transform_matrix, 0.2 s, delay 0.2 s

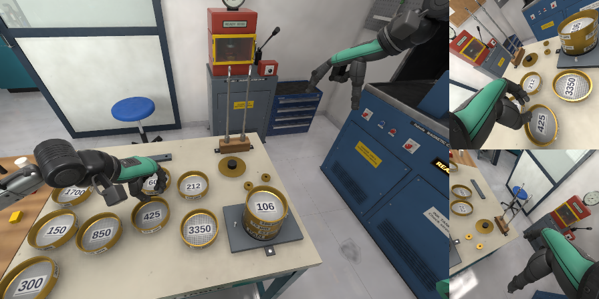R 514 -367 1108, -1 0 -100, 87 49 -1, 96, tips 15 -12 123, 24 105 124, 6 106 125, -10 40 66, -21 39 60. L 438 107 912, 0 -2 -100, -70 71 -1, 20, tips 15 -29 124, 24 -64 125, 7 -64 125, -10 -40 66, -22 -39 59. Base. Camera 132 -16 1321, 72 -15 -67, -18 -98 2
right matrix: -0.485 0.874 -0.010 0.514 0.875 0.485 -0.004 -0.367 0.001 -0.010 -1.000 1.108; gripper: 0.096; thumb: 0.015 -0.012 0.123; index: 0.024 0.105 0.124; middle: 0.006 0.106 0.125; ring: -0.010 0.040 0.066; little: -0.021 0.039 0.060
left matrix: -0.711 -0.704 0.002 0.438 -0.704 0.710 -0.018 0.107 0.012 -0.014 -1.000 0.912; gripper: 0.020; thumb: 0.015 -0.029 0.124; index: 0.024 -0.064 0.125; middle: 0.007 -0.064 0.125; ring: -0.010 -0.040 0.066; little: -0.022 -0.039 0.059
base: 0.000 0.000 0.000

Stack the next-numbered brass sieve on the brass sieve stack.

right matrix: -0.485 0.874 -0.010 0.514 0.875 0.485 -0.005 -0.367 0.000 -0.011 -1.000 1.108; middle: 0.005 0.106 0.125; ring: -0.010 0.041 0.066; little: -0.021 0.038 0.061
left matrix: -0.705 -0.709 0.011 0.453 -0.709 0.704 -0.020 0.209 0.006 -0.021 -1.000 0.899; index: 0.024 -0.063 0.125; little: -0.021 -0.039 0.059
